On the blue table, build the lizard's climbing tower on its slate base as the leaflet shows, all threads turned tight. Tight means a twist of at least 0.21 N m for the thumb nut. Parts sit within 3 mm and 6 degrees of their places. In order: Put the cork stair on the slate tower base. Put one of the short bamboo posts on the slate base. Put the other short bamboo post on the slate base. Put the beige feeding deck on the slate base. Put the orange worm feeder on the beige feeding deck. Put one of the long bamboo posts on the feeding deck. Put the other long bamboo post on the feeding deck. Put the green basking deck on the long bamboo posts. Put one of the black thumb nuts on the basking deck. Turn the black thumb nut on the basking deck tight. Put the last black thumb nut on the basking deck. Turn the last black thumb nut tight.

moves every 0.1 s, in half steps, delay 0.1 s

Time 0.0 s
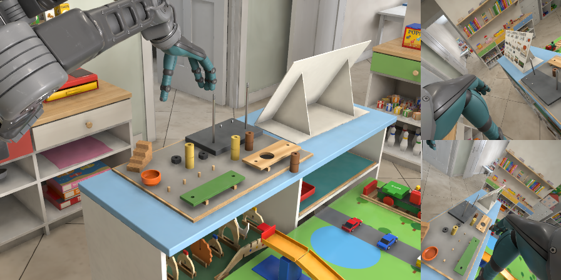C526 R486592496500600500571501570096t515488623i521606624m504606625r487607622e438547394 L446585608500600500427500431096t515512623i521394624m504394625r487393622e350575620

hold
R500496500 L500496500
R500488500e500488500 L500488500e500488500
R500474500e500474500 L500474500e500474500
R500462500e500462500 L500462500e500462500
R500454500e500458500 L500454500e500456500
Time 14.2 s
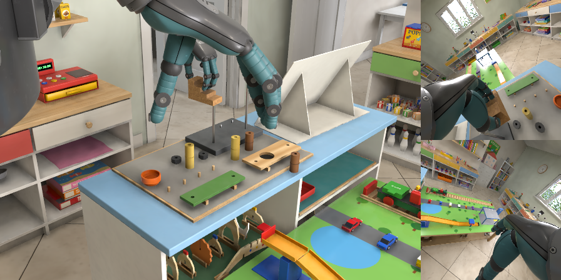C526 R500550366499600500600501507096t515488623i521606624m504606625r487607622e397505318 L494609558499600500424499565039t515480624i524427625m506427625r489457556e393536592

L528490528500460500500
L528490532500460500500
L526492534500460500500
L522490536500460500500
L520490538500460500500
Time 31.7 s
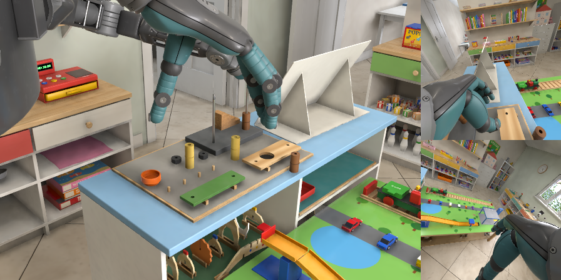C526 R500550366499600500600501507096t515488623i521606624m504606625r487607622e397505318 L546629567535591476443500418043t515482624i524424626m506424625r490460565e428572585

L550560424498522498500e550538460
L544562434500520498500e542538460
L534560446500516500500
L518540468
L508512490
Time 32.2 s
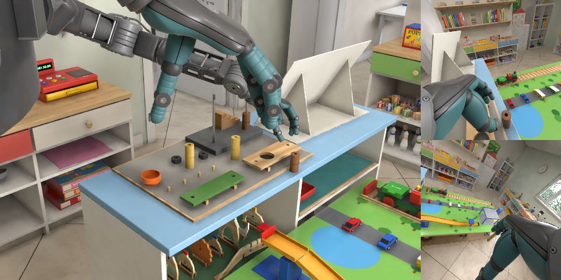C526 R500550366499600500600501507096t515488623i521606624m504606625r487607622e397505318 L558645548530590469428500430043t515482624i524424626m506424625r490460565e440582575

hold
hold
L508526492498500498500i500501500m500501500
L518552484t500495500i500503500m500503500
L518558478t500497500i500502500m500502500
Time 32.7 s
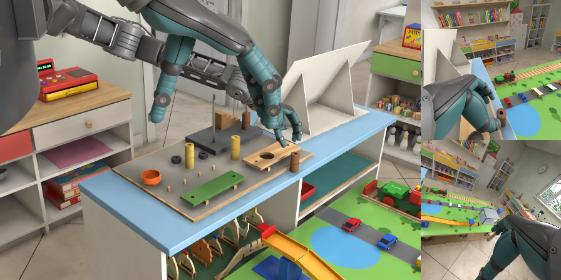C526 R500550367499600500600501507096t515488623i521606624m504606625r487607622e397505318 L560648546530590468428500431043t515482624i524425626m506425625r490460565e442584572

L514542484t500495499i500503499m500503499
L508524494t500501500i500500499m501500500
Lt500501500i500499500
Li500499501
hold
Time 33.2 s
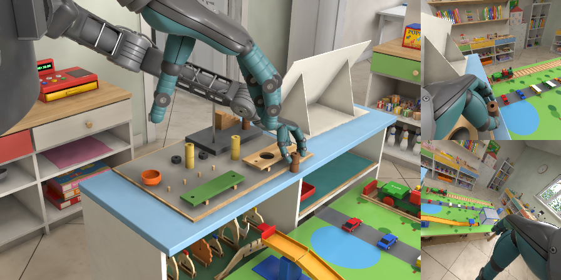C526 R500550366499600500600501507096t515488623i521606624m504606625r487607622e397505318 L563658543531590468428500431037t515479624i524427625m507427625r490460565e446589566

Lt500496500i500505500m500505500
Li500506500
Li500506500m500505500
Lt500497501i500506500m500505500
Lt500497501i500506500m500505500
Lt500496500i500506500m500505500
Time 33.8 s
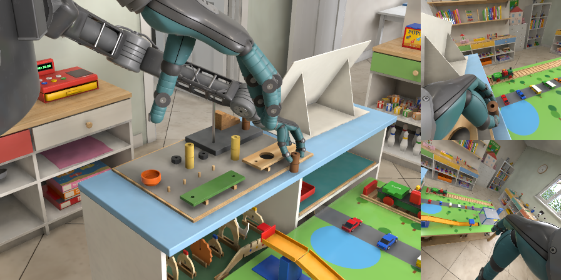C526 R500550366499600500600501507096t515488623i521606624m504606625r487607622e397505318 L563658543531590468428500431027t515475624i524434626m507433625r490460565e445589566

Lt500494500i500506500m500506500
Lt500499500i500506500m500506500
Lt500496499i500503499m499502499
Lt501490497i499504498m499503498r500499499
Lt502483495i499505497m499504497r500500497
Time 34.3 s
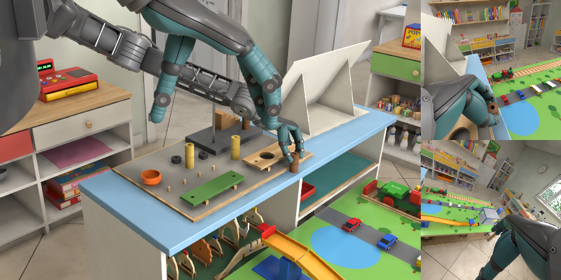C526 R500550366499600500600501507096t515488623i521606624m504606625r487607622e397505318 L563657543531590468428500431020t515474625i524440626m507439626r490460565e445589566

Lt502483495i498506497m500506497
L500494500t501485496i498508498m500507497r500500497
L500462498m500508497r500500497
L500428502500502500500
L492410516500508500500r500500497e484454542
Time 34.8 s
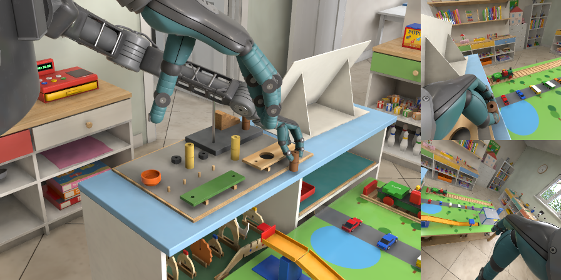C526 R500550366499600500600501507096t515488623i521606624m504606625r487607622e397506318 L562655543531590468428500431018t515471624i523439626m506438625r490460561e445588567

L480414532500516500500
L464426550502526502500i499508497r500499497
L452440564502534502500
L448448572502538502500
L444452572500538502500r500499499
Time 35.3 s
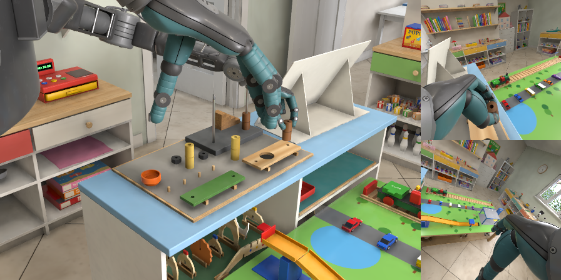C526 R500550366499600500600501507096t515488623i521606624m504606625r487607622e397506318 L556634552524590464417500444018t515471624i524440626m506438625r490459557e436575580

L442452564500540502500
L438452558502540500500
L434452548502540500500r500499499
L426454540502538502500
L422454528500538502500
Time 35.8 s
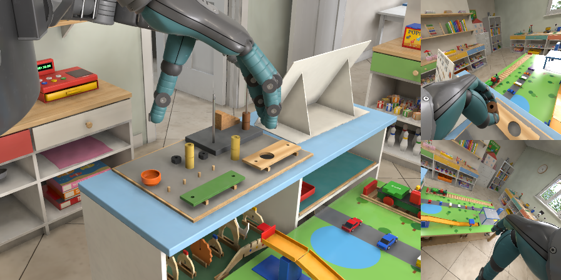C526 R500550366499600500600501507096t515488623i521606624m504606625r487607622e397506318 L539622568510591460403501476018t515471624i524440625m506438625r490458556e422561590

L418454521500540502500
L416454513502540500500
L412454509502540500500
L410454507500540502500
L416458505500538502500
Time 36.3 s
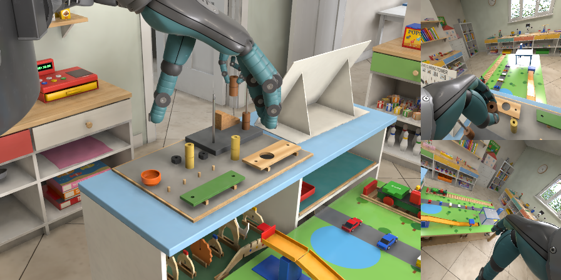C526 R500550366499600500600501507096t515488623i521606624m504606625r487607622e397506318 L520611573498592461400501507018t515471624i524440625m506438625r490457556e407548593

L446486502500524502500
L478514502
L496520500
hold
hold
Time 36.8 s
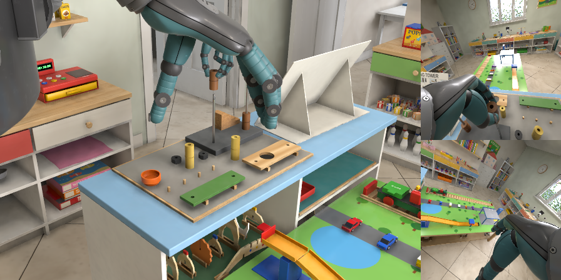C526 R500550366499600500600501507096t515488623i521606624m504606625r487607622e397505318 L505607574489592462404500528018t515471624i524440625m506438625r490457556e401542593

hold
L502510498
L502522498
L502530498
L500530498
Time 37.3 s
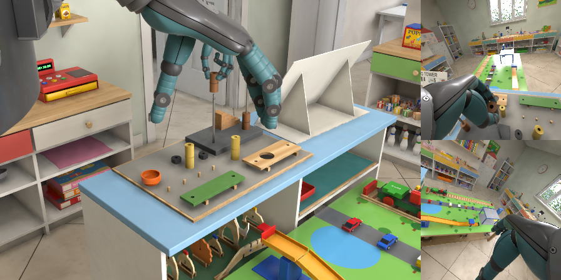C526 R500550366499600500600501507096t515488623i521606624m504606625r487607622e397505318 L506609574489592462404500528018t515471624i524440625m506438625r490457556e402543593

L500532500
L500530500
L500518500
hold
hold
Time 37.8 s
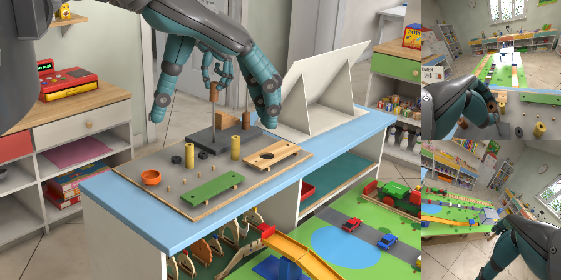C526 R500550366499600500600501507096t515488623i521606624m504606625r487607622e397505318 L506616573489592462404500528017t515471624i524440625m506438625r490457556e403545593

hold
L500532500
L500566500500500498500
L500584498502500498500
L500580500
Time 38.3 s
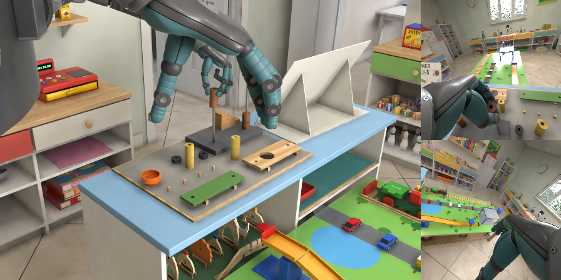C526 R500550366499600500600501507096t515488623i521606624m504606625r487607622e397505318 L506623573489592462404501528017t515471624i524440625m506438625r490457556e405548593

L500580500504500498500
L500578498
L500574498
L500566500502500500500
L500550500
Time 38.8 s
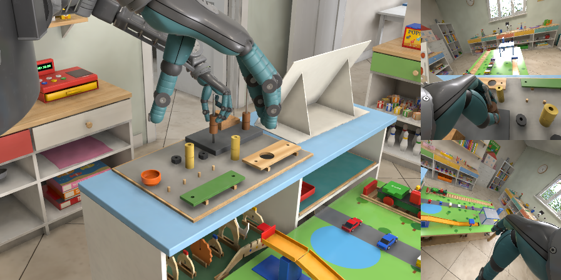C526 R500550366499600500600501507096t515488623i521606624m504606625r487607622e397505318 L506644573491593464404501528017t515471624i524440625m506438625r490457556e410557592

L500532500
L500514500
hold
Lt499485496m500506498
hold
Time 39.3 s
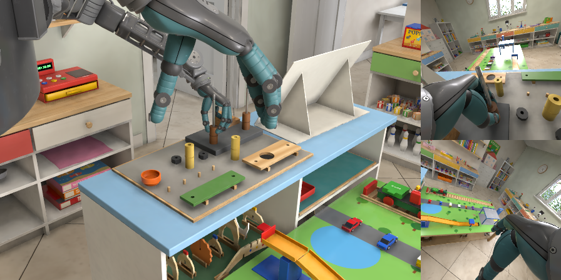C526 R500550366499600500600501507096t515488623i521606624m504606625r487607622e397505318 L506651573491593465404501528017t516472624i524440625m506439625r490457556e412561591

Lt499489497i499505498m500505498
Lt500496499i500502499m500502499
Lt500501500i500499500m500499500
Lt500503500i500497500m500497500
Lt500505500i500495500m500495500
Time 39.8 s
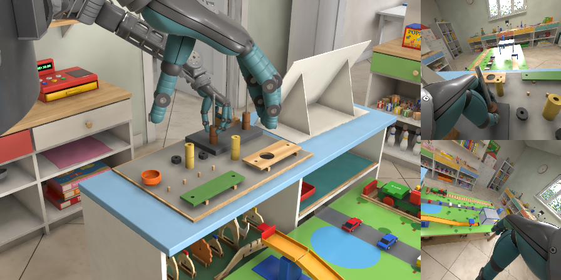C526 R500550366499600500600501507096t515488623i521606624m504606625r487607622e397505318 L506651573491593465404501528019t516473624i524440625m507438625r490457556e412561591

Lt500516500i500480500m499483500r500502504
Lt500526499i500471500m500474500r500503506
Lt500527500i499470500m500474501r500502508
Lt500517500i500480500m500480500
Li500491500r500500504
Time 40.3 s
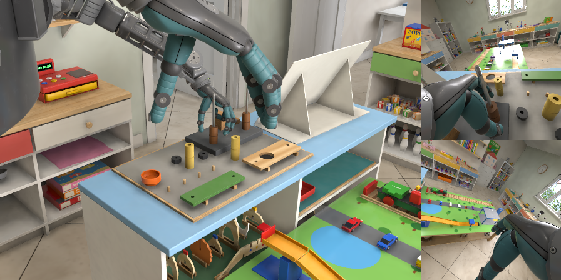C526 R500550366499600500600501507096t515488623i521606624m504606625r487607622e397505318 L506651573491593465404501528071t515497625i524411626m507412626r490460561e412561591

hold
hold
L500494504r500500501
L506466514
L518438524502504498500
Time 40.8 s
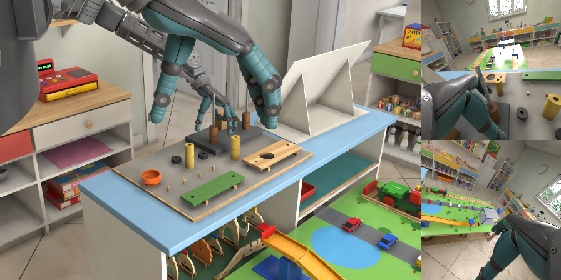C526 R500550366499600500600501507096t515488623i521606624m504606625r487607622e397505318 L506650574491593465404501528088t515505625i524402626m506402625r490460566e412561591

L550446524508512496500e524502496
L582472513514522496500e564532484
L602496497518528494500
L604508487520530492500
L594514469520530490500
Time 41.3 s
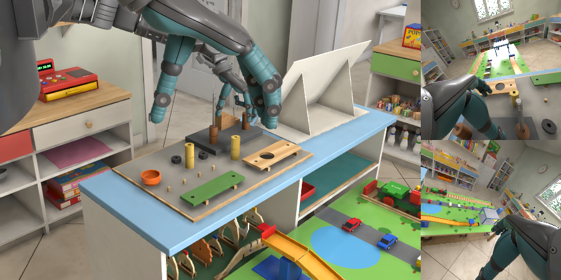C526 R500550366499600500600501507096t515488623i521606624m504606625r487607622e397505318 L524642577490597476410501544088t515505625i524402626m506402625r490460566e422565589

L582514447520532490500
L568514426520532488500
L555516412520530486500
L543524414516526486500
L534532428512522490500e536514472
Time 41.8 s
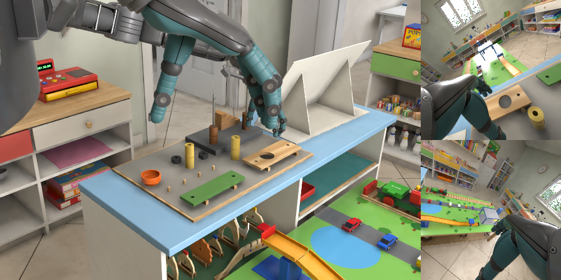C526 R500550366499600500600501507096t515488623i521606624m504606625r487607622e397505318 L543646561497600496426500567088t515505625i524402626m506402625r490460566e442573578

L520524458508512494500
hold
hold
hold
hold
